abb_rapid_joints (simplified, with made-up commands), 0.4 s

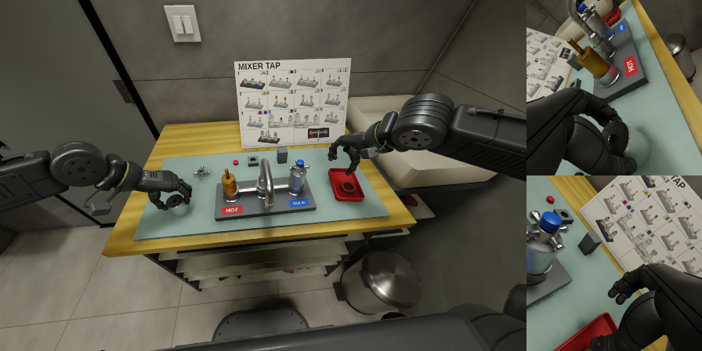R joints 123 77 -114 130 77 -62 41, 450 -251 113, 0 0 -100, 96 29 0, 49, tips 12 8 105, 20 70 106, 6 70 105, -8 34 56, -18 33 50. L joints 116 73 -120 127 107 -47 -23, 408 194 55, 0 0 -100, -37 93 0, 39, tips 13 -12 105, 20 -64 106, 5 -64 106, -9 -35 47, -18 -35 43. Torso joints 627. Base. Head -6 48. Camera 131 -8 445, 67 -7 -74, -10 -99 0
T_ROB_R: MoveAbsJ [122.9,76.8,-114.5,130.2,77.2,-61.7,40.8], v10, fine, tool0;
T_ROB_R: g_MoveTo 49.1;
T_ROB_R: Set_thumb [12.4,8.2,104.8];
T_ROB_R: Set_index [19.9,70.2,105.8];
T_ROB_R: Set_middle [5.6,69.6,105.1];
T_ROB_R: Set_ring [-8.4,33.5,55.5];
T_ROB_R: Set_little [-18.1,32.6,50.1];
T_ROB_L: MoveAbsJ [116.3,72.8,-120.3,126.5,106.8,-46.6,-23.4], v10, fine, tool0;
T_ROB_L: g_MoveTo 38.9;
T_ROB_L: Set_thumb [12.6,-12.3,104.8];
T_ROB_L: Set_index [20.0,-63.6,105.8];
T_ROB_L: Set_middle [5.0,-64.1,105.7];
T_ROB_L: Set_ring [-8.5,-34.9,47.1];
T_ROB_L: Set_little [-18.3,-35.5,42.6];
Set_torso [626.5];
Set_base [0.0,0.0,0.0];
Set_head [-5.7,47.9];

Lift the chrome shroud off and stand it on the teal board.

T_ROB_R: g_MoveTo 49.0;
T_ROB_R: Set_thumb [12.7,7.6,104.8];
T_ROB_R: Set_index [19.9,70.1,105.8];
T_ROB_R: Set_middle [5.5,69.8,105.2];
T_ROB_R: Set_ring [-8.5,33.6,54.8];
T_ROB_R: Set_little [-17.8,33.1,49.8];
T_ROB_L: MoveAbsJ [118.6,70.8,-116.0,124.6,114.1,-52.0,-27.1], v80, fine, tool0;
T_ROB_L: g_MoveTo 49.8;
T_ROB_L: Set_thumb [12.6,-8.4,104.7];
T_ROB_L: Set_index [20.0,-68.8,105.8];
T_ROB_L: Set_middle [5.1,-69.6,105.6];
T_ROB_L: Set_ring [-8.5,-34.5,49.1];
T_ROB_L: Set_little [-18.3,-34.5,43.5];
